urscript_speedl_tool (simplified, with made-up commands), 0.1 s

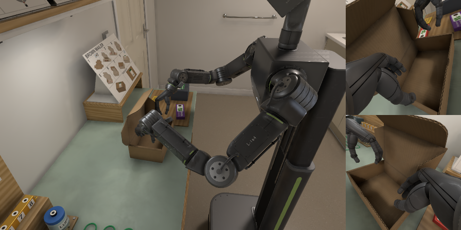R -53 615 929, 7 87 -48, -98 -2 -19, 12, tips 13 24 104, 18 50 106, 3 49 106, -11 51 102, -23 57 92. L -107 630 760, 10 98 17, 59 8 -81, 50, tips 12 -8 103, 18 -69 105, 2 -71 106, -10 -70 102, -23 -72 92. Base. Camera 1599, 0 56 83, 100 1 0

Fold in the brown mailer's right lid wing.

right: speedl(in_tool([0.094, 0.011, 0.053, 0.13, -0.47, -0.50]), a=5)
right: rq_move(244)
right: set_thumb([0.000, 0.011, 0.000])
right: set_index([0.000, -0.017, 0.001])
right: set_middle([0.000, -0.019, 0.000])
right: set_ring([0.000, -0.015, 0.000])
right: set_little([0.000, -0.021, 0.000])
left: speedl(in_tool([-0.082, 0.047, -0.043, 0.11, 0.57, -0.37]), a=5)
left: rq_move(97)
left: set_thumb([0.000, 0.000, 0.000])
left: set_index([0.000, 0.000, 0.000])
left: set_middle([0.000, 0.000, 0.000])
left: set_ring([0.000, 0.000, 0.000])
left: set_little([0.000, 0.000, 0.000])
set_base([0.000, 0.000, 0.00])
